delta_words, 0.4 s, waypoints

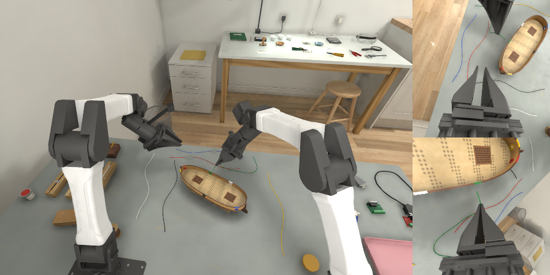R 44 587 501, -52 85 7, -75 -50 42, 2. L -99 530 550, 69 72 -2, -6 2 -100, 14. Camera 651, 0 68 74, 100 0 0

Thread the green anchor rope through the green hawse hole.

R left 2 up 1 near 1 tipaway 1 ccw 1 L right 0 tipaway 0
